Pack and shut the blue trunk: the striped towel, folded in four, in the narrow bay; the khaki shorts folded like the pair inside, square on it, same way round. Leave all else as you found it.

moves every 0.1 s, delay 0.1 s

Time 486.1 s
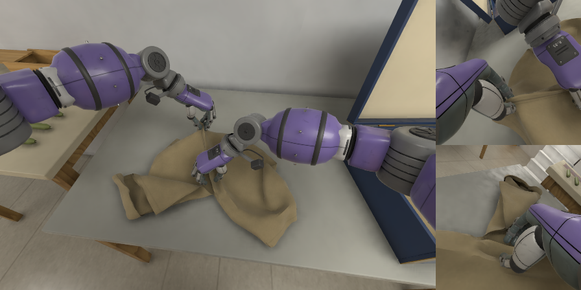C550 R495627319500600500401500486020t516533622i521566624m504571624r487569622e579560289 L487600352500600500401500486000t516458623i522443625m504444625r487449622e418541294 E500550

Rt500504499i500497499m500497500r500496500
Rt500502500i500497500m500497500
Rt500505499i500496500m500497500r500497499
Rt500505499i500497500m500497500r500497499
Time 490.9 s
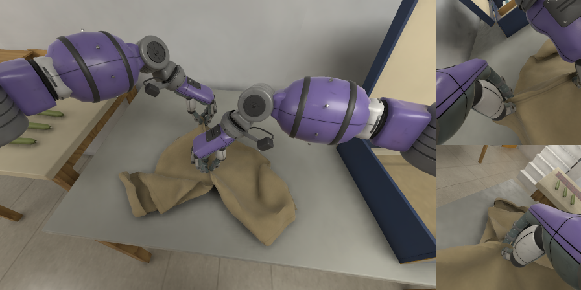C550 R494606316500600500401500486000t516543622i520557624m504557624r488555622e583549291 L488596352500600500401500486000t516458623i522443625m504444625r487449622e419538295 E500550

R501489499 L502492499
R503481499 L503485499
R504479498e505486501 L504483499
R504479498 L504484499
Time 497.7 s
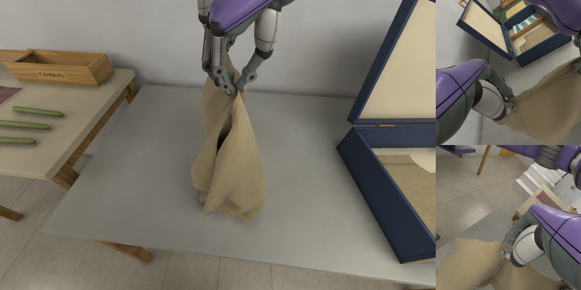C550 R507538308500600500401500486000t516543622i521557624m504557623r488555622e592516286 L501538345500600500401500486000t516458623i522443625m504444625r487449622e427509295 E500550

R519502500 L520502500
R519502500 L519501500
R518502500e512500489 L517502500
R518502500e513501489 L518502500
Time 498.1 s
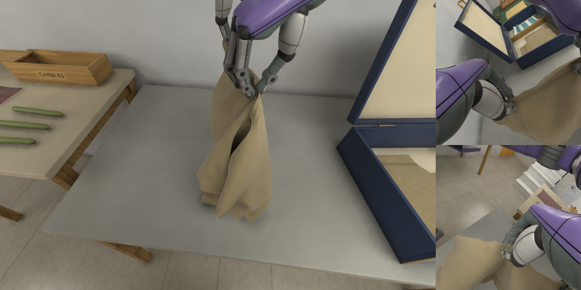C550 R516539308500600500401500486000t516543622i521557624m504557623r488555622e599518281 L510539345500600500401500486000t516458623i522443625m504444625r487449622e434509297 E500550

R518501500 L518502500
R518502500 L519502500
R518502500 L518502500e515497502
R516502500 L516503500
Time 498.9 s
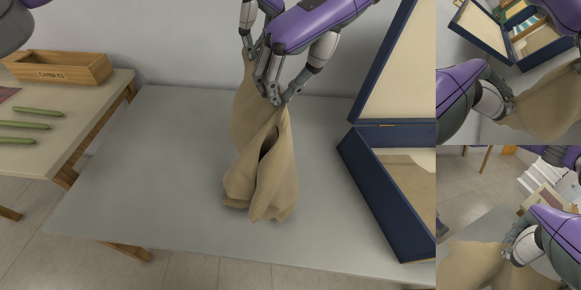C550 R524544308500600500401500486000t516543622i521557624m504557623r488555622e604522277 L518544345500600500401500486000t516458623i522443625m504444625r487449622e440510299 E500550

R489514500 L489514500
R489514500 L489514500
R489513500 L489514500
R488514500e496501504 L488514500
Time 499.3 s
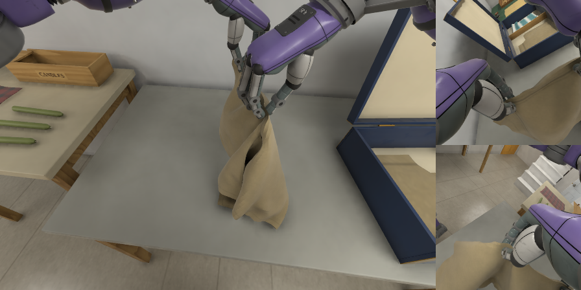C550 R519550308500600500401500486000t516543622i521557624m504557623r488555622e602524279 L513550345500600500401500486000t516458623i522443625m504444625r487449622e434513298 E500550

R486515499 L486515499
R484516499 L484517499e485506497
R483518500 L482518500
R483518500 L482517500
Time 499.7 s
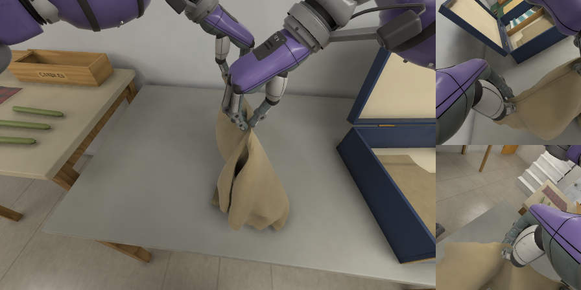C550 R512558308500600500401500486000t516543622i521557624m504557623r488555622e599527283 L506558345500600500401500486000t516458623i522443625m504444625r487449622e426518297 E500550

R483517500 L483517500
R483517500 L483517500
R483517500 L483518500
R483517500 L483518500
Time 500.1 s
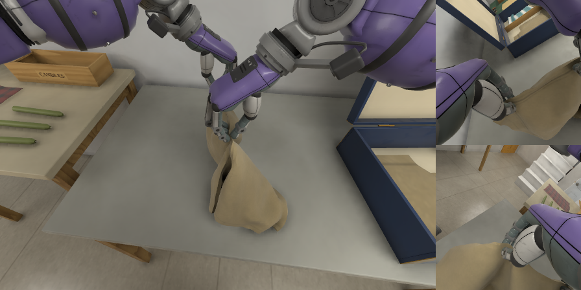C550 R505565308500600500401500486000t516543622i521557624m504557623r488555622e596529285 L500565345500600500401500486000t516458623i522443625m504444625r487449622e422521296 E500550

R483518500 L483518500
R484517499 L484516500
R490509499 L491510499e493503497
R497503500e499498501 L497503500e498498499
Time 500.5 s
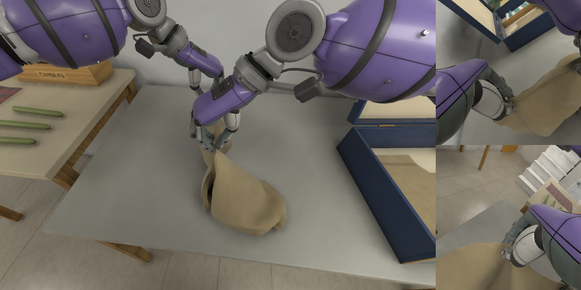C550 R498572308500600500401500486000t516543622i521557624m504557623r488555622e590533289 L493573345500600500401500486000t516458623i522443625m504444625r487449622e416526293 E500550

L500499500
hold
hold
R493507500 L493508500
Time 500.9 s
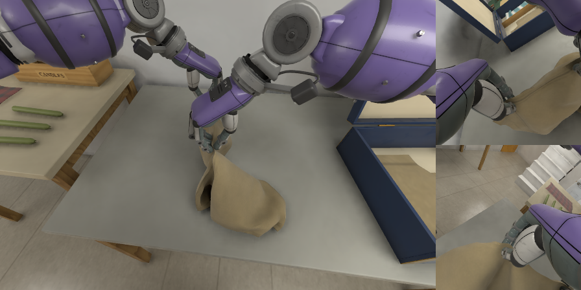C550 R498573308500600500401500486000t516543622i521557624m504557623r488555622e590532289 L492572345500600500401500486000t516458623i522443625m504444625r487449622e416525293 E500550

R486515500 L486515500
R482518500 L482518500
R482517500 L482517500
R483518499 L483518499
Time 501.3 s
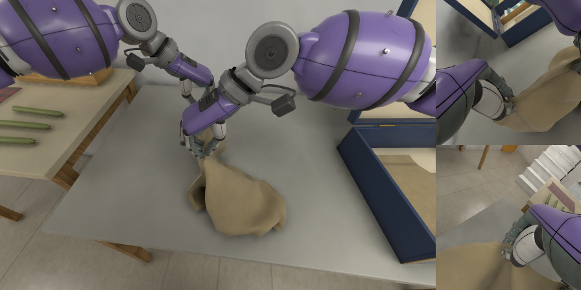C550 R492578308500600500401500486000t516543622i521557624m504557623r488555622e586534291 L487579345500600500401500486000t516458623i522443625m504444625r487449622e413528292 E500550

R483518499 L483518500
R483518500 L483517500
R483517500 L483517500
R483518500 L483518500e492506494
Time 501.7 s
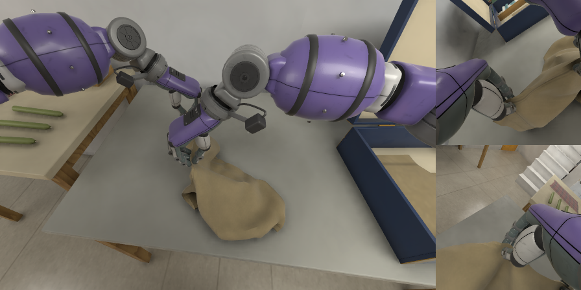C550 R484587308500600500401500486000t516543622i521557624m504557623r488555622e580539294 L479587345500600500401500486000t516458623i522443625m504444625r487449622e408533289 E500550

R483517500 L483518500e493505495
R483517500e486507504 L483517500
R483518500e485506504 L483517500
R483517500 L483517500
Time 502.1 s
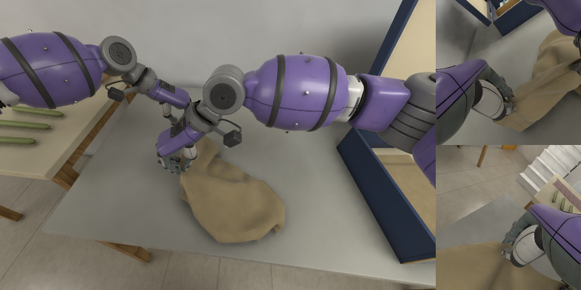C550 R477594308500600500401500486000t516543622i521557624m504557623r488555622e573543297 L472594345500600500401500486000t516458623i522443625m504444625r487449622e405536287 E500550

R484518499 L483518500
R483518500 L483518499
R483517500 L483518500
R483517500 L482518500
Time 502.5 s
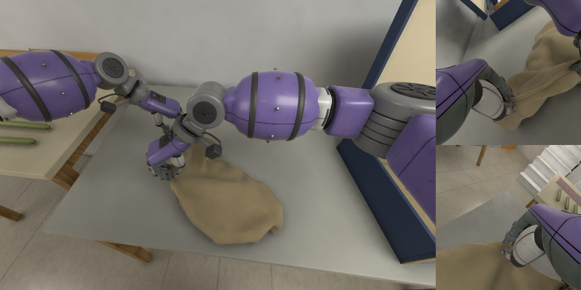C550 R469603308500600500401500486000t516543622i521557624m504557623r488555622e564548298 L463603345500600500401500486000t516458623i522443625m504444625r487449622e402541283 E500550

R483517500 L483517500
R486515500 L486515500
R489513500 L489513500
R490511500 L490511500
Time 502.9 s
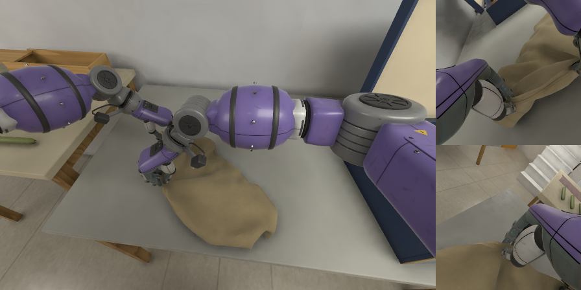C550 R463609308500600500401500486000t516543622i521557624m504557623r488555622e558551298 L457609345500600500401500486000t516458623i522443625m504444625r487449622e401544282 E500550

R490511500 L490511500
R490511500 L489511500
R489511500 L489511500
R489512500e488503499 L490511499
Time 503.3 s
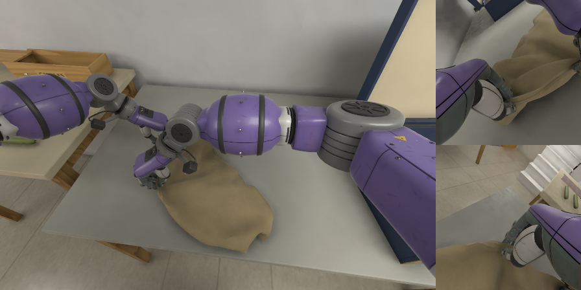C550 R458615308500600500401500486000t516543622i521557624m504557623r488555622e552555298 L452615345500600500401500486000t516458623i522443625m504444625r487449622e400547280 E500550

R490511499 L490511500
R490510500 L490512500
R491511500 L491511500
R494507500 L494506500
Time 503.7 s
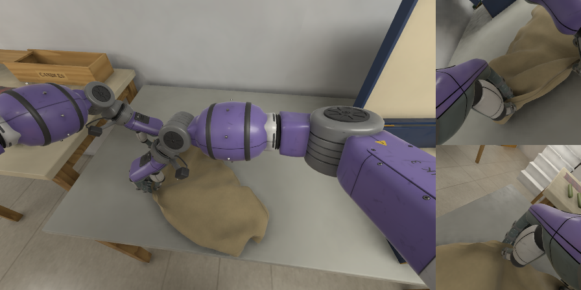C550 R454620308500600500401500486000t516543622i521557624m504557623r488555622e547557297 L448620345500600500401500486000t516458623i522443625m504444625r487449622e400550280 E500550

hold
hold
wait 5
R499499500
Rt500501500i500497499m500501501r500502500
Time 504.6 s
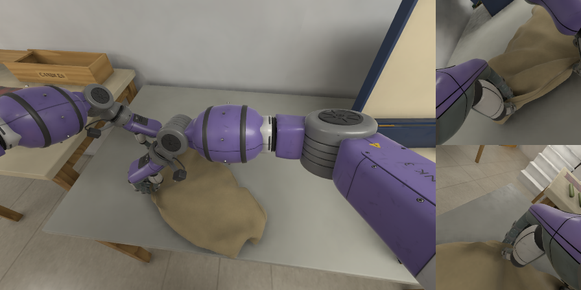C550 R453621308500600500401500486000t516543622i521557624m504557623r488555622e547557297 L447621345500600500401500486000t516458623i522443625m504444625r487449622e400550280 E500550

Rt499492502i500503501m500505502r500507500
Rt499488503i500506501m500506502r500508500
R499500500t499488502
Rt500493501
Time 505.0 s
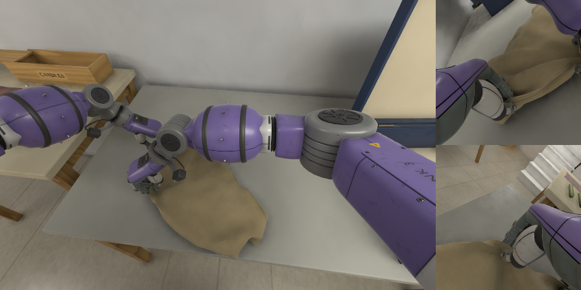C550 R453620308500600500401500486012t515534624i521561625m504562625r488562622e546557297 L447621345500600500401500486000t516458623i522443625m504444625r487449622e400550280 E500550

Rt500498500
hold
Rt500498500i500503500m500503500r500503500
R500499500
hold
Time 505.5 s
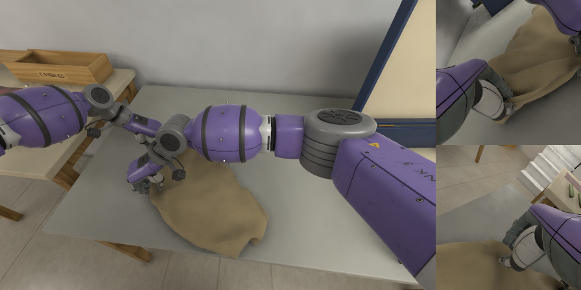C550 R453620308500600500401500486020t515530624i521565625m504565625r488565622e546557297 L447621345500600500401500486000t516458623i522443625m504444625r487449622e400550280 E500550

hold
Rt500496500i500503500m500503500r500504500
hold
R499500500
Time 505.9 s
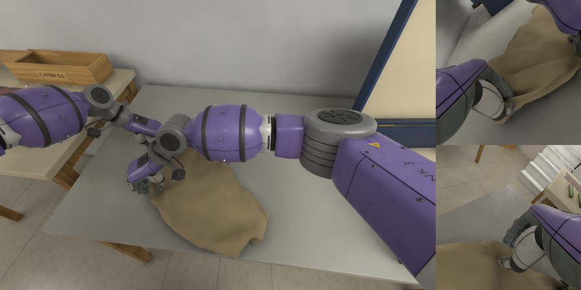C550 R453620308500600500401500486026t515527624i521567625m504567625r488568622e546557297 L447621345500600500401500486000t516458623i522443625m504444625r487449622e400550280 E500550

hold
Rt501497500i500503500m500503500r500503500
hold
R500499500
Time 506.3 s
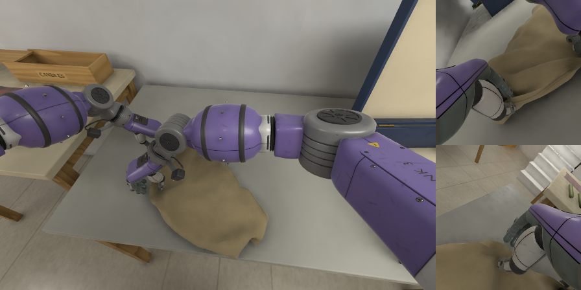C550 R452620308500600500401500486033t515523624i521571625m504571625r488572622e546557297 L447621345500600500401500486000t516458623i522443625m504444625r487449622e400550280 E500550

Rt500499500
R500496500t500498500i500502500m500502500r500502499
R501488500
R502481500t500496500i500503500m500503500r500503500
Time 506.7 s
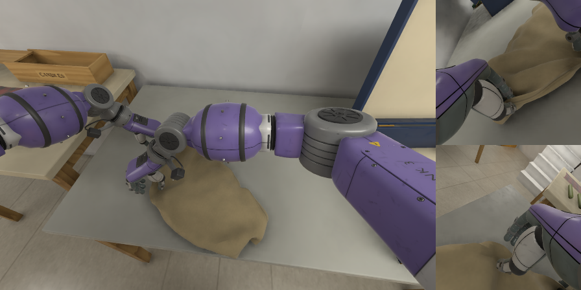C550 R452617308500600500401500486037t515521624i521573625m504573626r488574621e547556297 L447621345500600500401500486000t516458623i522443625m504444625r487449622e400550280 E500550

R502479500t500497500
R502478500t500496500i500503500m500504500r500503500
R502479500
R507481504500501500500m500502500e508487504
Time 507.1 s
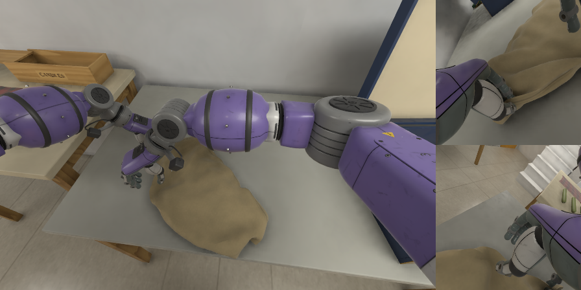C550 R453609308500600500401500486043t515518624i521576625m504576626r488576622e548553299 L447621345500600500401500486000t516458623i522443625m504444625r487449622e400550280 E500550

R518488511500503500500e517490502 Le500497501
R527493518500505500500e524494500
R529495520499505500500e526497498
R530496521499505500500e524497498
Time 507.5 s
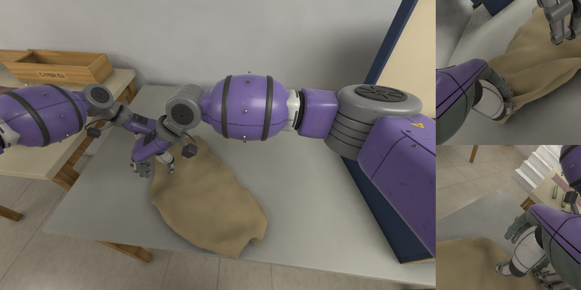C550 R463604315500600500400500492045t515517624i521576625m504577626r488577621e558548299 L447620345500600500401500486000t516458623i522443625m504444625r487449622e400549280 E500550

R529496520500505500500
R529495521500505500500
R529495521500505500500
R529496520500505499500
